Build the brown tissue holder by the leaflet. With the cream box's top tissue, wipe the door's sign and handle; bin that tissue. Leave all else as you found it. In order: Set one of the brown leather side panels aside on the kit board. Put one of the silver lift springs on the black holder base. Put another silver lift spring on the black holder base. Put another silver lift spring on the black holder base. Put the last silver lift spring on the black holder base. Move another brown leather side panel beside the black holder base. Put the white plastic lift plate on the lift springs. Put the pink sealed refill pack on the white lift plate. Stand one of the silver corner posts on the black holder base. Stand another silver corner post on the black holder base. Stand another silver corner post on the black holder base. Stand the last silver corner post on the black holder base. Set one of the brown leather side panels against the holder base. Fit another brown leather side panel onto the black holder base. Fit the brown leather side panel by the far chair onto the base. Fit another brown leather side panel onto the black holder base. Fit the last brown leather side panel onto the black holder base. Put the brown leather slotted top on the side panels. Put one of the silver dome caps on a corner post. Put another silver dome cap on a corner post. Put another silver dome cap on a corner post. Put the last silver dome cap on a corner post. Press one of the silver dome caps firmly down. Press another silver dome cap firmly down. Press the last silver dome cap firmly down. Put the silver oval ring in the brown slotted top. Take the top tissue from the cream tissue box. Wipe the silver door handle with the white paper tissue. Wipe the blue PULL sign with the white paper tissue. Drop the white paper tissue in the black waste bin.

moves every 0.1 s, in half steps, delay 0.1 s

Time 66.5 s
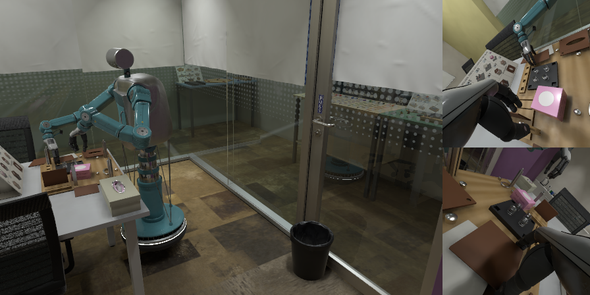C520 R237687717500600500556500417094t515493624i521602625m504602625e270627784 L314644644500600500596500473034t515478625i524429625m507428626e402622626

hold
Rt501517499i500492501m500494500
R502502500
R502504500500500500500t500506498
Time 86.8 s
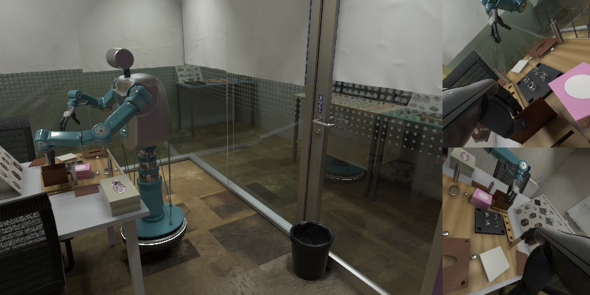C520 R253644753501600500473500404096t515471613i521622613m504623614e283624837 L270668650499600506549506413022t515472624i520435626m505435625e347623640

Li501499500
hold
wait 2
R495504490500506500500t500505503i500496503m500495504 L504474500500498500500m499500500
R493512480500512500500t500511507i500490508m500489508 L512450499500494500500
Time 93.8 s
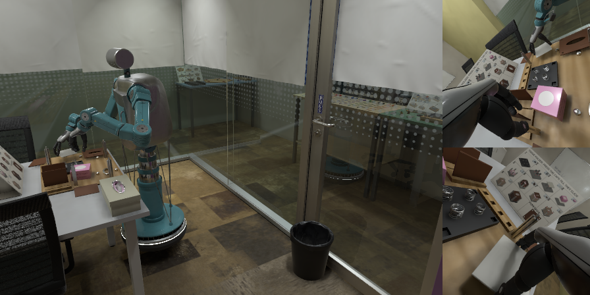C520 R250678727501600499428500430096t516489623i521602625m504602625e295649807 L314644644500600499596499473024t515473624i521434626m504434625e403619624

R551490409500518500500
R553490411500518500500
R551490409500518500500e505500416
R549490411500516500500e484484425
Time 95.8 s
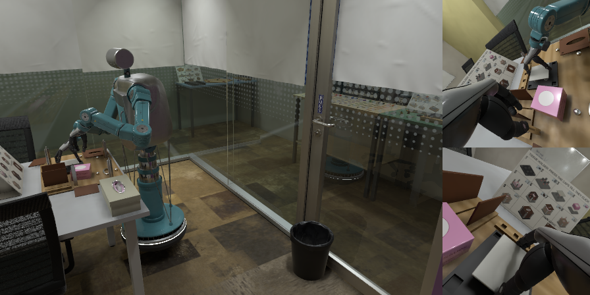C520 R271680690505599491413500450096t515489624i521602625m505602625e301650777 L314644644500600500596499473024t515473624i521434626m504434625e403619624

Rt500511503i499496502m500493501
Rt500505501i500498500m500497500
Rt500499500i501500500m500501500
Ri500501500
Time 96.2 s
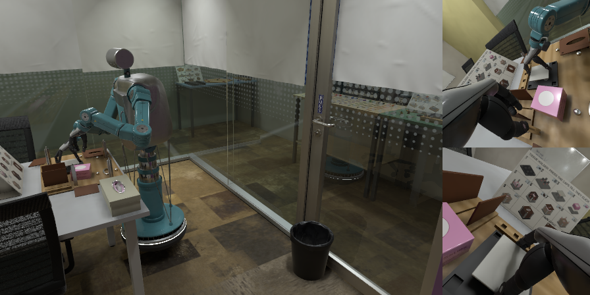C520 R271680690505599491413500451096t515488623i521602625m504602625e301650777 L314644644500600500596499473024t515473624i521434626m504434625e403619624

Rt500499499i500503499m500503500
Rt500499499i500504499m500503500
Rt500496497i500505498m500505499
Rt500495497i500507496m500507497
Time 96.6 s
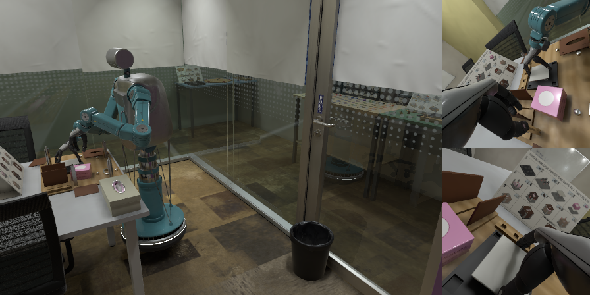C520 R271680690505599491413500451096t515487622i521605624m504605625e301650777 L314644644500600500596499473024t515473624i521434626m504434625e403619624

Rt500497498i500506497
Rt500499500i500506497
hold
hold
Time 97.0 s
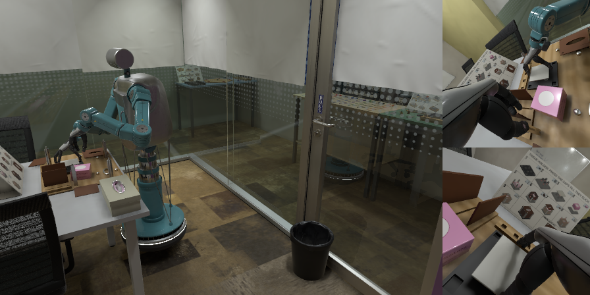C520 R271680690505599491413500451096t515483620i521607624m504611623e301650777 L314644644500600500596499473024t515473624i521434626m504434625e403619624

hold
R497480512500496500500 L496496506500510500500
R491460527500490502500e473494526 L491498515500522500500
R483454551502482502500e455488553 L481520527500536500500
R478458573502474502500e452486575 L476546535500548500500
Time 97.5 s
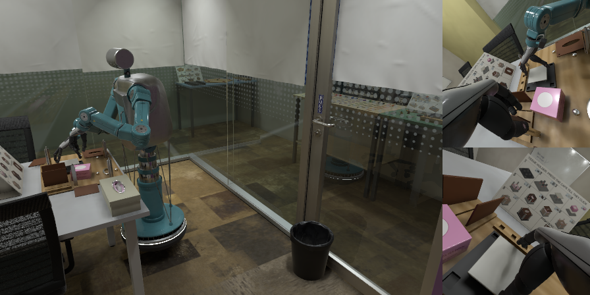C520 R270674694505600491416499446096t515483620i521608623m504611623e296649782 L312644646500600499593500463024t515473624i521434626m504434625e399621624

R475456586502470502500 L472560538500554500500
R477456587504468502500 L472562540500556500500
R477456587504468502500 L472562540500556500500
R475456590502468504500 L474562537500556500500
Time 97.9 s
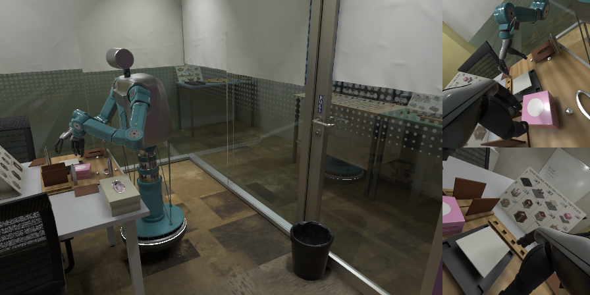C520 R265665711504600494429499429096t515483620i521608623m504611623e287645801 L307657654500600500571500430024t515473624i521434626m504434625e388628628

R473456590502468504500 L474560537500556500500
R475456590504470502500 L476558537500552502500
R475456588504470502500 L480552529500542502500
R475458588504468502500 L485542521500530500500
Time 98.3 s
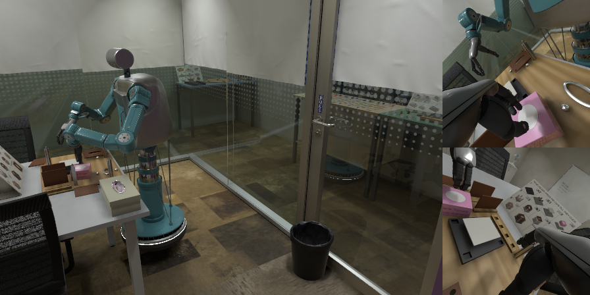C520 R260657728502600496445498417096t515483620i521608623m504611623e283638816 L302668661500600500542500409024t515473624i521434626m504434625e378631632

R475458586502470502500 L493524510500516500500
R476460581502472502500
R482466567502476502500
R485474551502482502500
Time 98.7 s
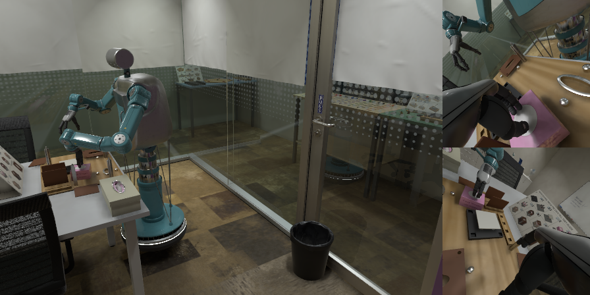C520 R254647748500600499467499406096t515483620i521608623m504611623e282622837 L300674664500600500529500404024t515473624i521434626m504434625e373633635

R490486529502490500500
hold
hold
hold
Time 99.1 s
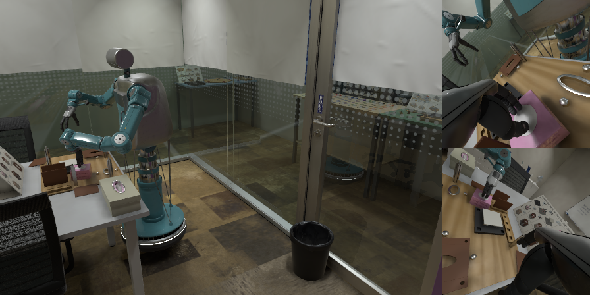C520 R253644753500600500473500404096t515483620i521608623m504611623e282619840 L300674664500600500529500404024t515473624i521434626m504434625e373633635

Lt500502500i500496500m500499500
Lt500516502i501480500m500489501
Lt500538498i501459495m500468499
Lt500553487i500447484m500452491
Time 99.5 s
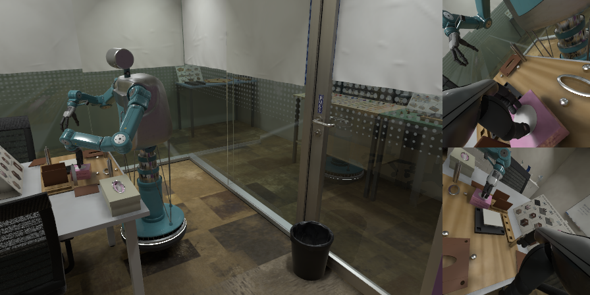C520 R253644753500600500473500404096t515483620i521608623m504611623e282619840 L300674664500600500529500404042t515482626i521422626m504427626e373633635

Lt498545484i499461485m500450484
Lt500529483i499477487
Li500489493m501483490
hold
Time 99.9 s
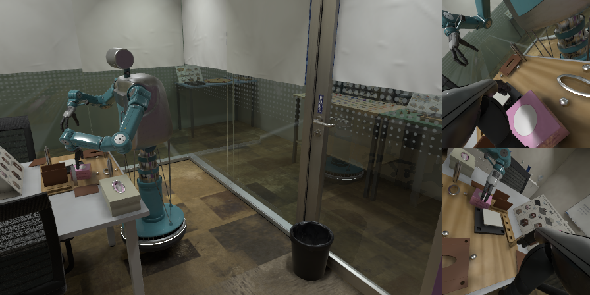C520 R253644753500600500473500404096t515483620i521608623m504611623e282619840 L300674664500600500529500404096t514534610i521374610m504374611e373633635

hold
Lt500494506i500507506m500507506
Lt500488509i500513510m500512510
Lt500488509i500514511m500512510
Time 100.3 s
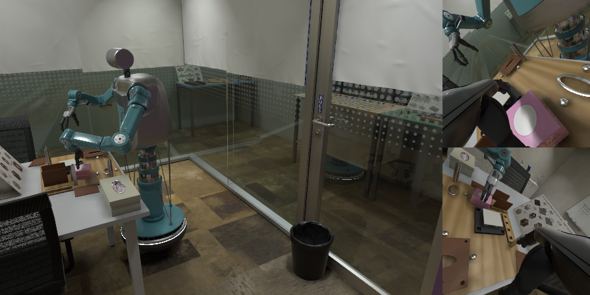C520 R253644753500600500473500404096t515483620i521608623m504611623e282619840 L300674664500600500529500404096t515531612i521376613m504376614e373633635

Lt500490506i500507505m500506504
Li500505503m500506503
hold
Lt500503499i500505502m500502501
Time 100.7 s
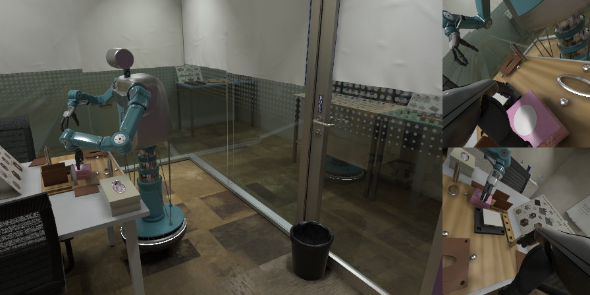C520 R253644753500600500473500404096t515483620i521608623m504611623e282619840 L300674664500600500529500404096t515521618i521385619m504385620e373633635

Lt500507496i500501501m500501501
Lt500502499
Lt500496502i500501500
Ri500504498 Lt500489505i500506502m500503501
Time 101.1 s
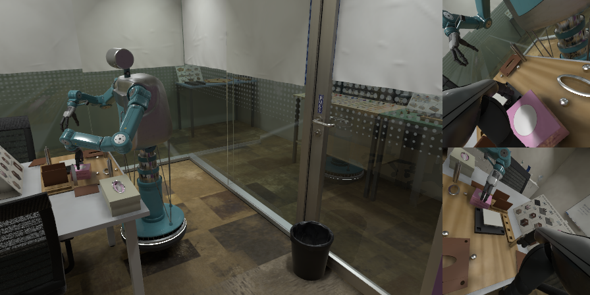C520 R253644753500600500473500404096t515483620i521608623m504611623e282619840 L300674664500600500529500404096t515523617i521387620m504386621e373633635

Lt500498501i500499500m499500500
Lt500498500i500501500m500501500
Ri500503498 Lt500503499i500497499m500499500
L500512500t500501500i500498499m500499500
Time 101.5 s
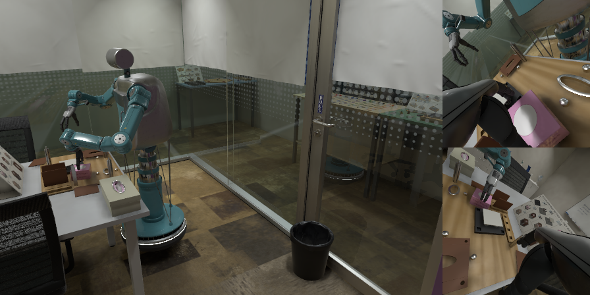C520 R253644753500600500473500404096t515483620i521608623m504611623e282619840 L300674664500600500529500404096t515519619i521389621m504387621e373633635

L500532500
Ri500505498 L500542502
L500538500
Ri500504498 L500526500
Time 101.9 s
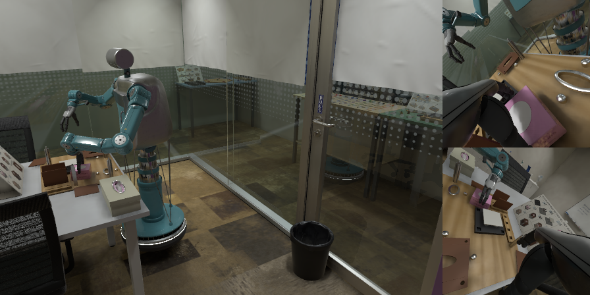C520 R253644753500600500473500404096t515483620i521609623m504611623e282619840 L300680664500600500529500404096t515520619i521386620m504386621e374634636

Ri500500499
Ri500500499
L500500500
hold
Lt500494503i500506503m500505503
hold
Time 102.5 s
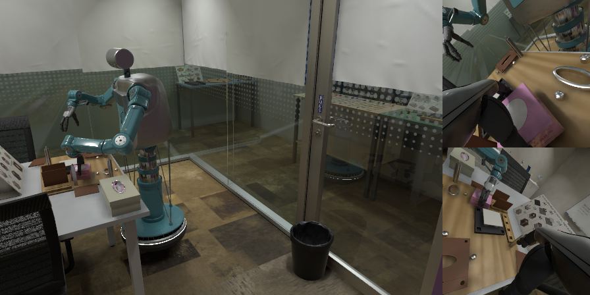C520 R253644753500600500473500404096t515483620i521607624m504611623e282619840 L300682664500600500529500404096t515520619i521386620m504386621e374635637

Lt500494503i500506503m500505503
Lt500496502i500504502m500506502
Lt500501499i500500501m500506501
Li500499500m500505501
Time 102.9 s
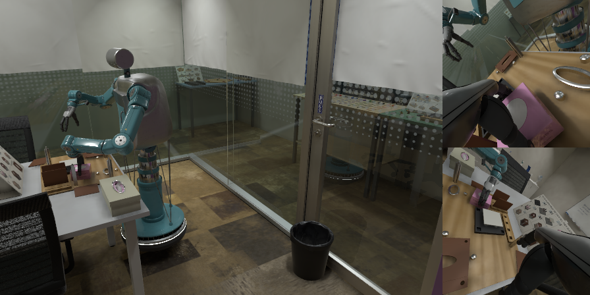C520 R253644753500600500473500404096t515483620i521607624m504611623e282619840 L300682664500600500529500404096t515516621i521391623m504393625e374635637

Lm500505500
Li500501500m500506500
hold
Li500502501m500501501
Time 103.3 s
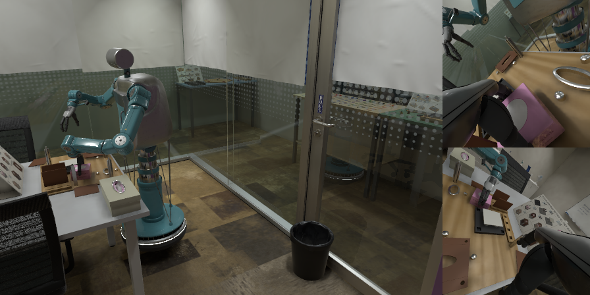C520 R253644753500600500473500404096t515483620i521607624m504611623e282619840 L300682664500600500529500404096t515516621i521391623m504400625e374635637

Lt500488504i500510504m500504501
Lt501473505i500520505m500509500
Lt501462504i499526505m500514500
L500498500
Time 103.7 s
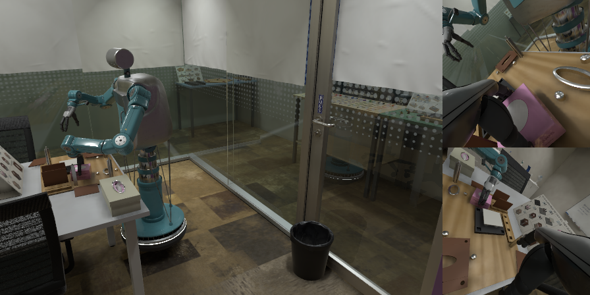C520 R253644753500600500473500404096t515483620i521607624m504611623e282619840 L300682664500600500529500404096t515513622i521395624m504401626e374635637

L500496500t501463503i499523504m500516499
L500490500t501465503m500517499
L500484500i499524504
L500478500
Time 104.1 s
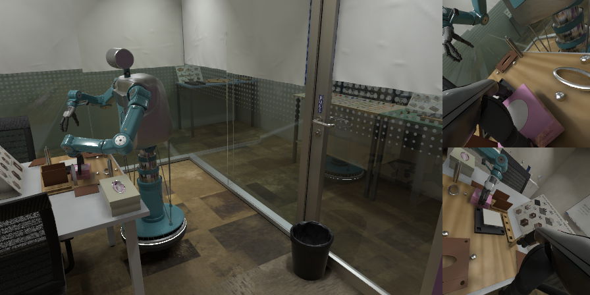C520 R253644753500600500473500404096t515483620i521607624m504611623e282619840 L300681664500600500529500404095t515510623i521397625m504402626e374635636

L500470500
L500472500
L500484500
hold
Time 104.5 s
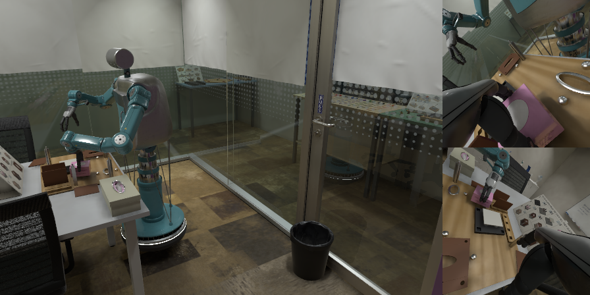C520 R253644753500600500473500404096t515483620i521607624m504611623e282619840 L300676664500600500529500404096t515510623i521397625m504402626e374633635

hold
L500476504
L499454514500498500500
L498454540500496500500
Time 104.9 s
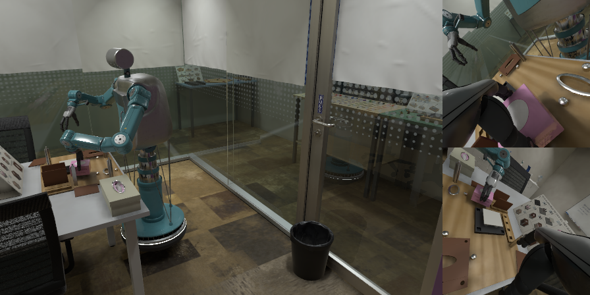C520 R253644753500600500473500404096t515483620i521607624m504611623e282619840 L300674664500600500529500404096t515510623i521397625m504402626e374633635

L496470568500492498500t499465502
L479484583500488500500
L456492579500486500500
L433496560502484500500
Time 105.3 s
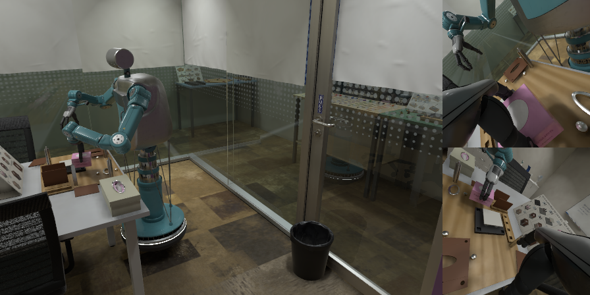C520 R253644753500600500473500404096t515483620i521607624m504611623e282619840 L298667677500600500535500406095t515509623i521397625m504402626e370634637

L418498543502484500500
L412498533500486502500
L415500529498486502500
L433504522500488502500
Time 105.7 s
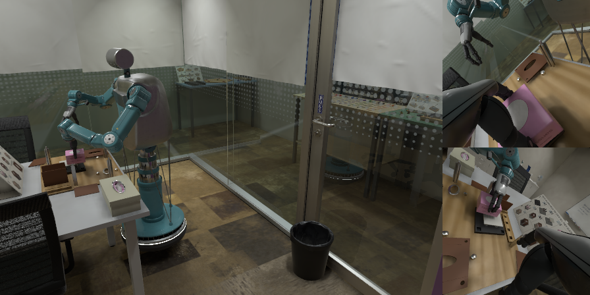C520 R253644753500600500473500404096t515483620i521607624m504611623e282619840 L280666688501600500546500411094t514508623i521397625m504402626e352634647

L453510515500492502500
L474508505
hold
L500500500
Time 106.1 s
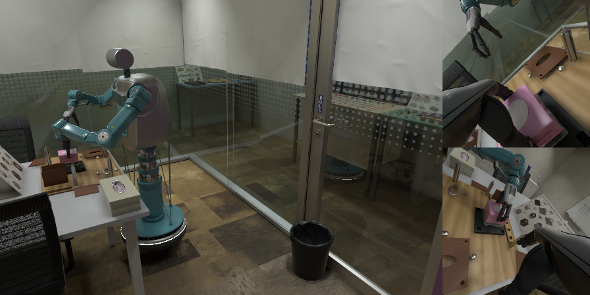C520 R253644753500600500473500404096t515483620i521607624m504611623e282619840 L271668691500600500550500414094t514508623i521397625m504402626e348633650

hold
hold
L502504498500498496500
L504508496500498492500t500468503i499524504m501518500
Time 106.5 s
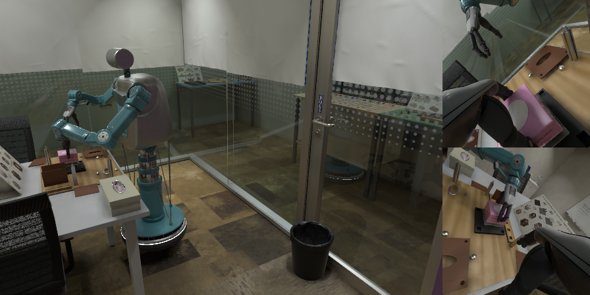C520 R253644753500600500473500404096t515483620i521607624m504611623e282619840 L271668691500600500550500414094t514508623i521397625m504402626e348633650

L502512498500500492500
L500512500
L500508500
Lt501465503i499521503m501515499
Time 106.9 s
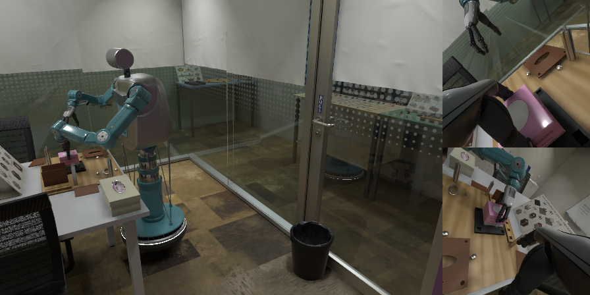C520 R253644753500600500473500404096t515483620i521607624m504611623e282619840 L272670690504600500551498414094t514511623i521399626m504403626e347633651

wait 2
Lt500483503i500509502m500508500
Lt500501500i500499500m499500500
Li500499500m500499500
Lt500501500i499500500m500499500
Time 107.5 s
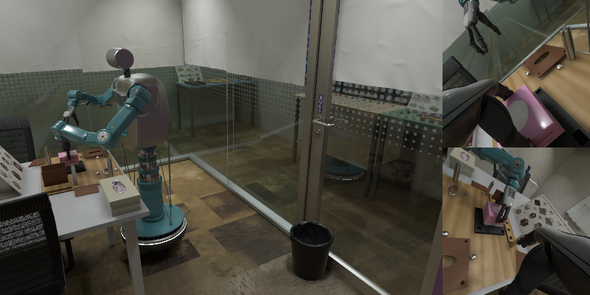C520 R253644753500600500473500404096t515483620i521607624m504611623e282619840 L272670690504600500551498414096t514513622i521396625m504402626e347633651

Lt500500501i500501500m500499500
Lt500500501i500501500m500498500
Lt501503498i500493496m500489498
Lt501506497i500487493m500483495
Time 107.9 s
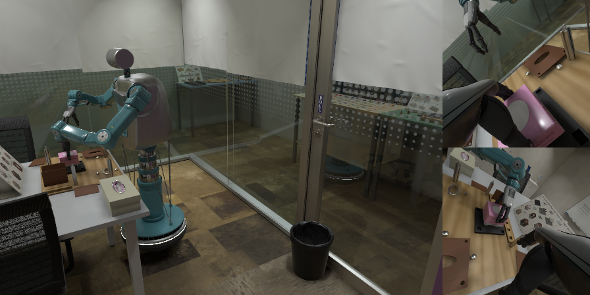C520 R253644753500600500473500404096t515483620i521607624m504611623e282619840 L272670690504600500551498414096t514518621i521396624m504399626e347633651

Lt502505497i500488493m500488496
Lt502504497i500496498m500495497
Lt501501499i500502501
Lt500498500i500503502m500501500
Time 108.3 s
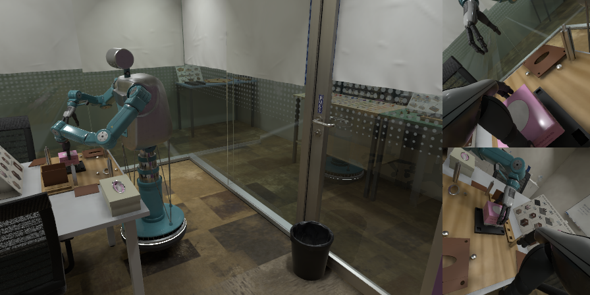C520 R253644753500600500473500404096t515483620i521607624m504611623e282619840 L272670690504600500551498414096t516523618i521385618m504386621e347633651

Lt500496501
Lt500497501
hold
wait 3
R500496502e500488504 L500496500
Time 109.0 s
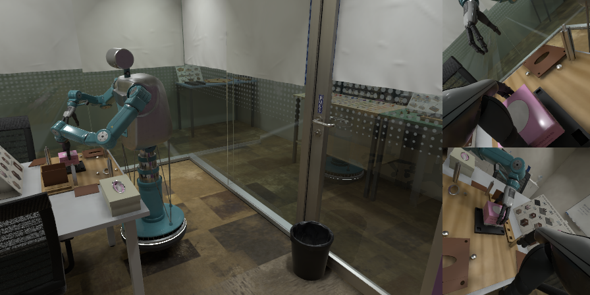C520 R253644753500600500473500404096t515483620i521607624m504611623e282619840 L272670690504600500551498414096t516519619i521387620m504387622e347633651

R502482502e498470508 L500482500e502482504
R502464500500500502500e498452508 L500464502e502466508
R502452500e498444504 L500450500e503456510
R500448500e500444502 L500446500e502452508
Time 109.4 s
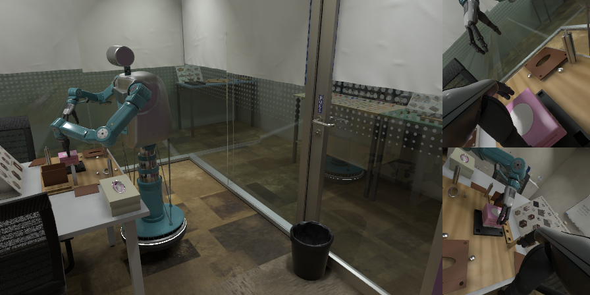C520 R253637753499600500473500404096t515483620i521607624m504611623e282611841 L272663690504600500551498414096t516519619i521387620m504387622e347627652

R500452500e502450502 L500454500e502452508
R498456500e502452502 L500458500e502454508
R500460500e502454502 L500460500e503456510
R500464500e504456502 L500464500e505458510
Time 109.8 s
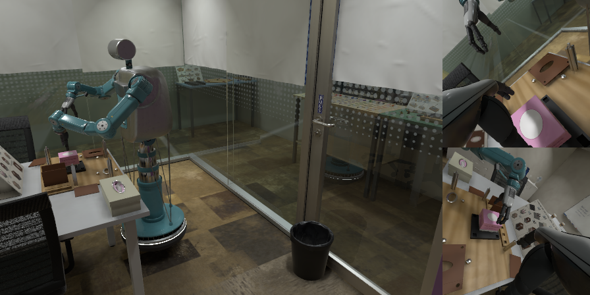C520 R253628753499600500473500404096t515483620i521607624m504611623e282600841 L272653690504600500551498414096t516519619i521387620m504387622e347617654

R498474498e506460502 L500474500e505460512
Re504474502 Le505478510
R500500500500500498500
L500502500
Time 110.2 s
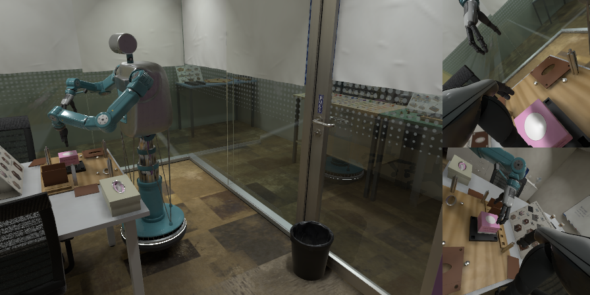C520 R253624753500600500473500404096t515483620i521607624m504611623e282594841 L272650690504600500551498414096t516519619i521387620m504387622e348611656

hold
hold
R518492495500490502500 L509484489500494500500
R536494490500480500500 L523472477500488500500
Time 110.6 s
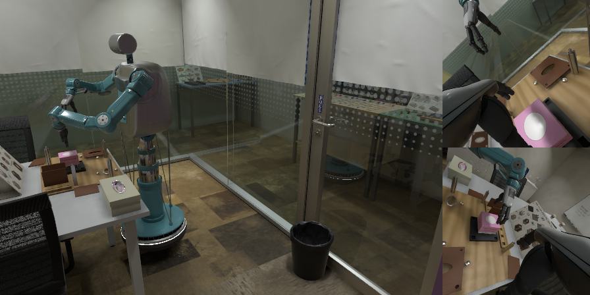C520 R254624753500600500475500403096t515483620i521607624m504611623e282594841 L272649689504600500552498415096t516519619i521387620m504387622e349612655

R561514483500468500500 L542476454500478502500
R581540476500458500500 L559488437500470502500
R591552473500452500500 L568494426498466502500
R591554473500450500500 L568496426498464500500
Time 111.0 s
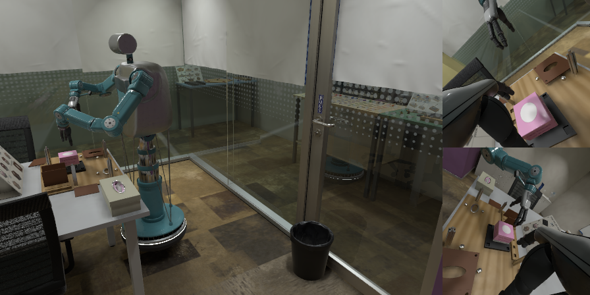C520 R269631748500600500504500400096t515483620i521607624m504611623e283598840 L284646677502600500568498427096t516519619i521387620m504387622e364615646

R591554475500450500500 L568496426500464500500
R593556475500450500500 L568496426500466502500
R593554473500450500500 L568496424500466502500
R591554473500450500500 L568496426500464500500
